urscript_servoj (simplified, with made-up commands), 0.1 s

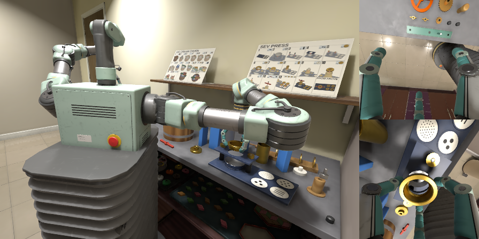R joints 88 122 -71 135 -123 128 12, 140 -507 914, -1 -2 -100, -72 69 0, 71, tips 0 -45 147, 36 22 146, -37 22 147. L joints 128 32 -116 63 -105 126 -109, 559 291 1095, 0 0 -100, 0 -100 0, 142, tips 0 82 147, 71 -41 147, -71 -41 147. Torso joints 249. Base. Camera -539 -323 1213, 95 10 -28, 11 -99 4
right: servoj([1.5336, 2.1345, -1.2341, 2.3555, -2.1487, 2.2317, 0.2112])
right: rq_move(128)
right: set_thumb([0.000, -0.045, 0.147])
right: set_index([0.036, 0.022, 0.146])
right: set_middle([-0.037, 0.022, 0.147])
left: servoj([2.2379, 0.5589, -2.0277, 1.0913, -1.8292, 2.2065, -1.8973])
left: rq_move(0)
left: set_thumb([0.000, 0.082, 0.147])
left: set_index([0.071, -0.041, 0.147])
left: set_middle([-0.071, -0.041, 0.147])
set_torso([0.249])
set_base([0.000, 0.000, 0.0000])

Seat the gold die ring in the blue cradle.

right: servoj([1.6013, 2.1586, -1.3279, 2.3649, -2.1712, 2.1864, 0.2145])
right: rq_move(155)
right: set_thumb([0.000, -0.034, 0.144])
right: set_index([0.020, 0.014, 0.142])
right: set_middle([-0.020, 0.013, 0.143])
left: servoj([2.2367, 0.5610, -2.0260, 1.0956, -1.8294, 2.2041, -1.8932])
set_torso([0.250])
set_base([0.000, 0.000, 0.0001])
